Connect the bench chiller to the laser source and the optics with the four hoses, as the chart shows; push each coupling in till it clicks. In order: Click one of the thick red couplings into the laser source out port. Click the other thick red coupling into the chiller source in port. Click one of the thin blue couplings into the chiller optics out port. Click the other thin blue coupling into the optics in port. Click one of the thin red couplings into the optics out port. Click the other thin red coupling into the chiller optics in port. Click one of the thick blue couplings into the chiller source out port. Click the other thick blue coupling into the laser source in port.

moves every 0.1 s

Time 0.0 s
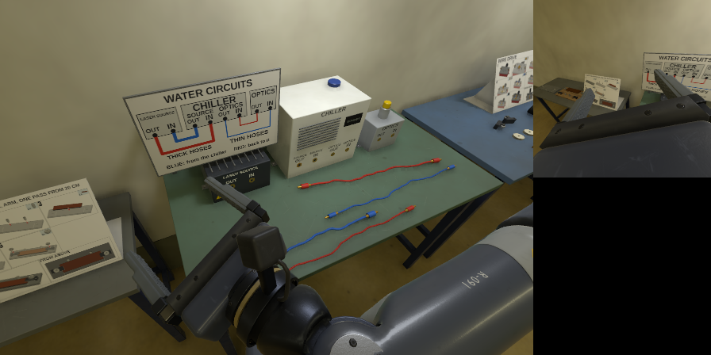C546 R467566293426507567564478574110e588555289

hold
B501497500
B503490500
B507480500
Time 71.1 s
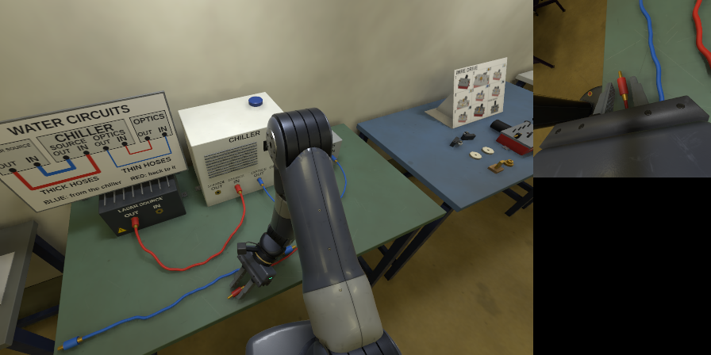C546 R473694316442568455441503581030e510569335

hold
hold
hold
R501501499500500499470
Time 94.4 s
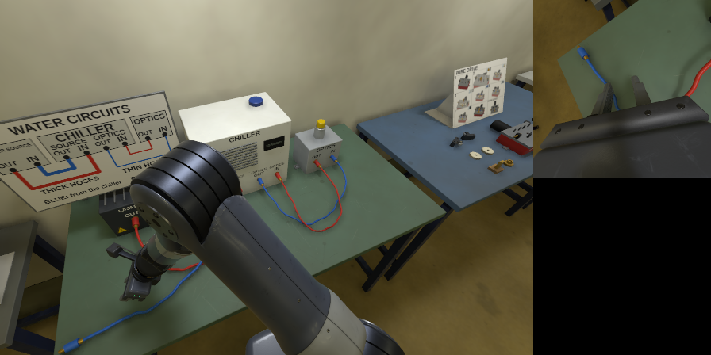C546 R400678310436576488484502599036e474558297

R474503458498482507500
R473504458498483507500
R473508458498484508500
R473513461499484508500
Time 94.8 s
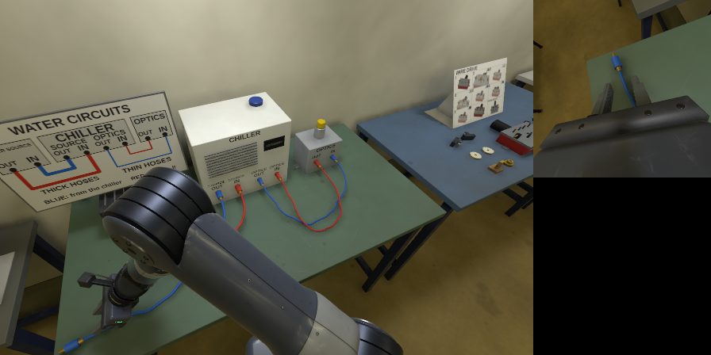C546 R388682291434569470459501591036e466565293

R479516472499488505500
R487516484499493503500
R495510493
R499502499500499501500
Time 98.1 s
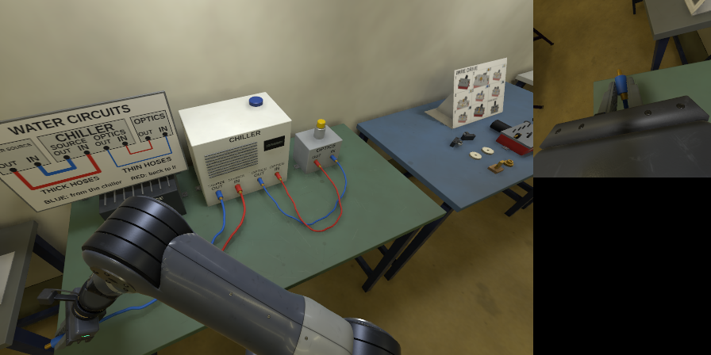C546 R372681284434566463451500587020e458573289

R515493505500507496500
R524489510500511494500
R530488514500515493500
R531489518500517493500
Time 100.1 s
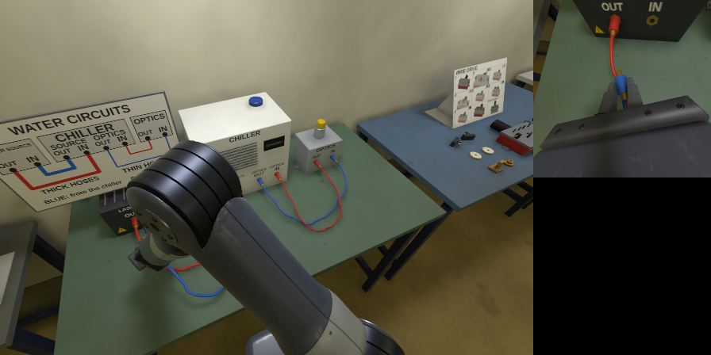C546 R411676345457577547571496571020e474557295

R505505537505517504500
R501507538505517505500
R497509537505516506500
R494510534505514506500
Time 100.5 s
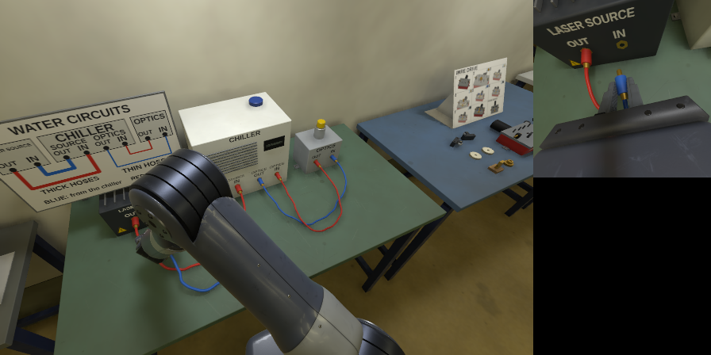C546 R411679361466570563587497550020e470565301

R492510528505511506500
R495505515
R499500503501501501500
hold
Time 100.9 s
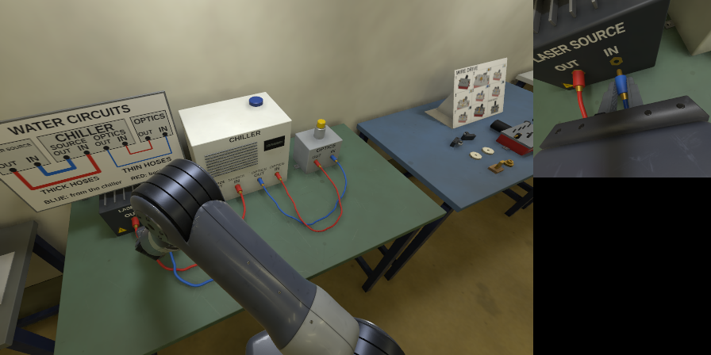C546 R409682369469566569591500541020e466572304

hold
R499498503
R497497506
R498498507
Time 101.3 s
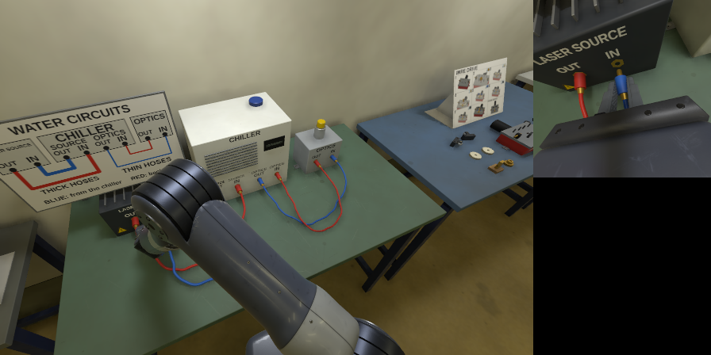C546 R408682370469566569591500541020e466572304

R498499507
R498499506
R498498506
R498498507
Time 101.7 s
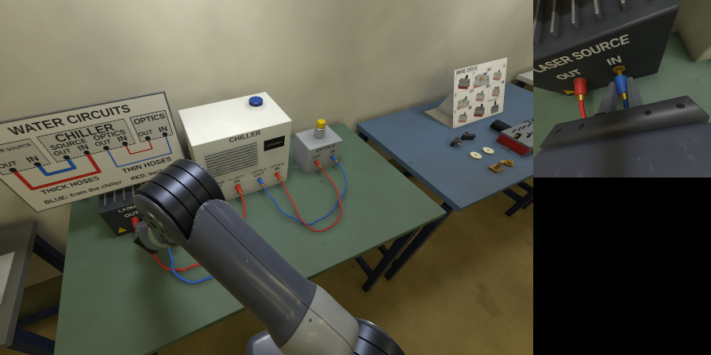C546 R406682373469566569591500541020e466573306

R498499508
R497499509
R496499511
R496499511
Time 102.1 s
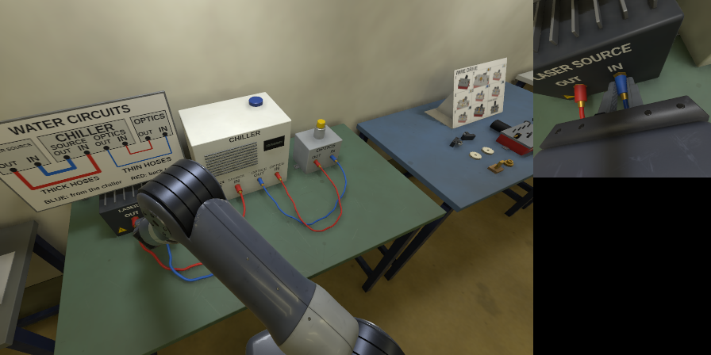C546 R405682376469566568591500541020e466575308

R495499512
R495499512
R497499508
R499499504
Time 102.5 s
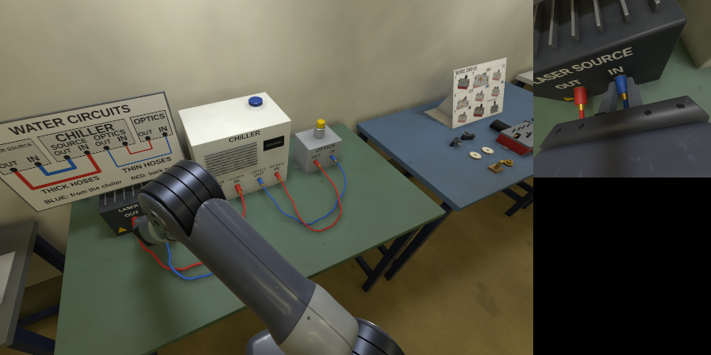C546 R405682378470566568591500541019e466575309

R501499500
R502499496501500501500
R504498494
R504498494
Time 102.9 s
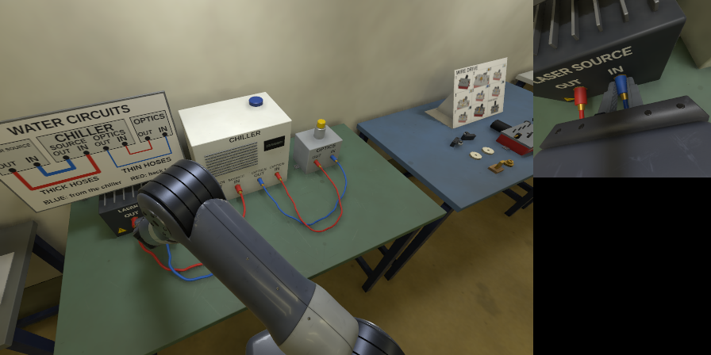C546 R405682376469565569591500541019e467575307

hold
hold
R502498498500500500500
hold
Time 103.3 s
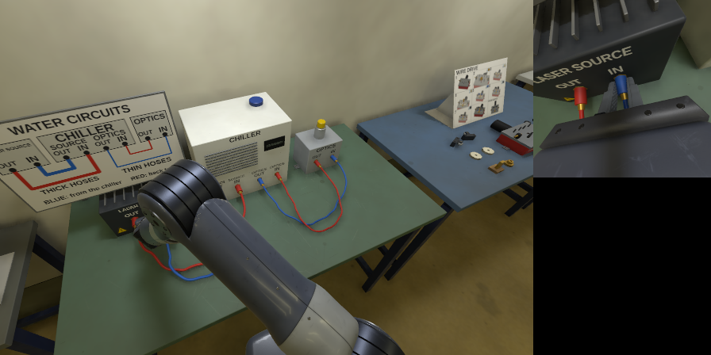C546 R405682377469565569591500541019e466575307

hold
hold
R501499499
hold
hold
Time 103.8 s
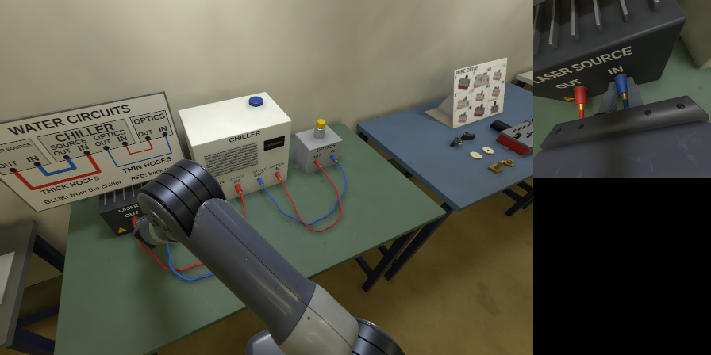C546 R405682377469565569591500541019e466575308

hold
R501499499500500500516
hold
hold
hold
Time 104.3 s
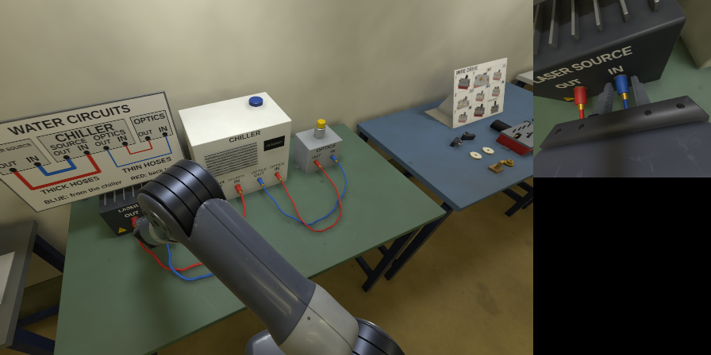C546 R405682377469565569591500541035e466575308

R502496498
R505487492
R508477485
R512469476
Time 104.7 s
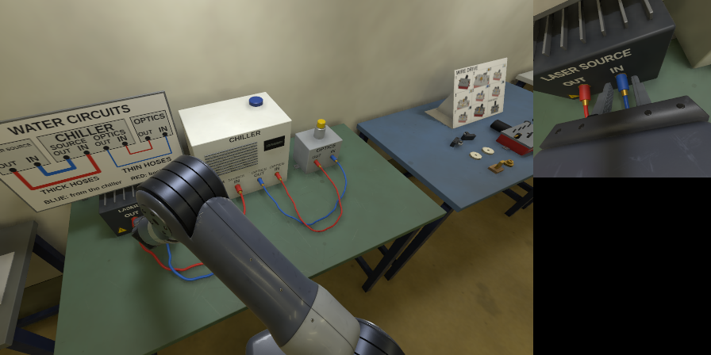C546 R407676374469565569591500541035e468570305

R515466469500501500540
R518466464500501500540
R519469461500500499540
R519470461
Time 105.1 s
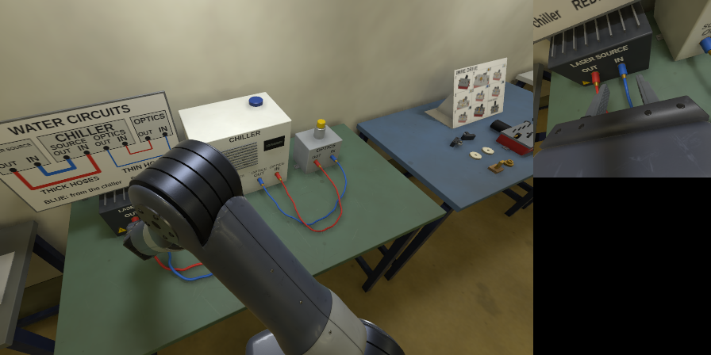C546 R413662359469565569591500541055e476555294

R518472463
R515478470500500500500
R510486479
R506493489
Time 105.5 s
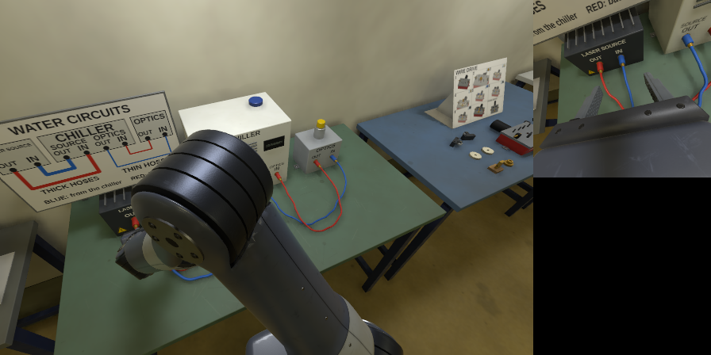C546 R419653346469565569591500541077e484546284

hold
hold
hold
R501499500
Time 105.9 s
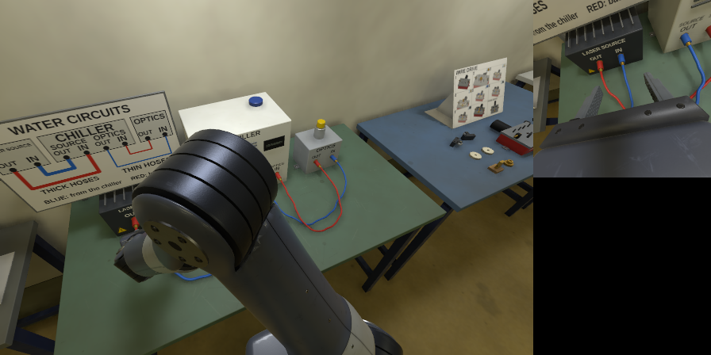C546 R419652345469565569591500541077e485545284

hold
hold
hold
hold
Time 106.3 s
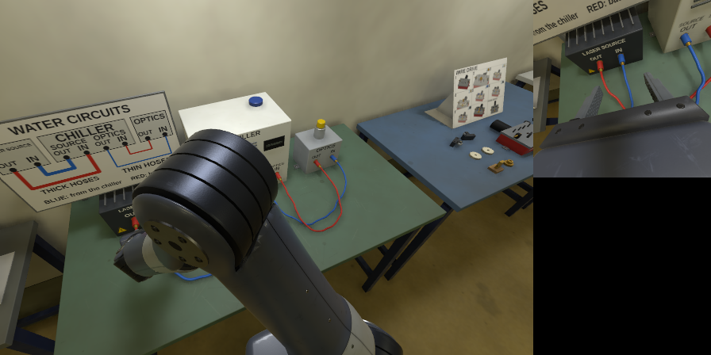C546 R419652345469565569591500541077e485545284

hold
hold
hold
hold
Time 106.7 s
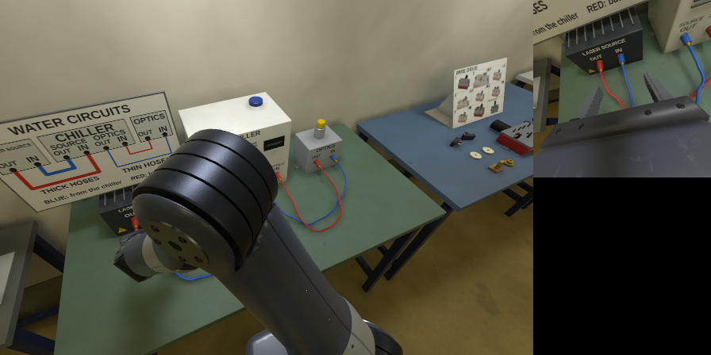C546 R419652345469565569591500541077e485545284

done
